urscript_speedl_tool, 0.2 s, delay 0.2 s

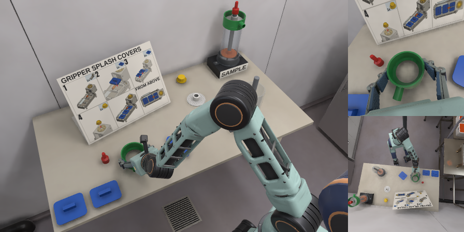R -174 970 638, -43 67 61, 82 0 58, 98. Camera 999, -1 76 65, 100 1 0

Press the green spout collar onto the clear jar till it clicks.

speedl(in_tool([0.034, 0.000, -0.031, 0.05, 0.00, 0.00]), a=5)
rq_move(101)
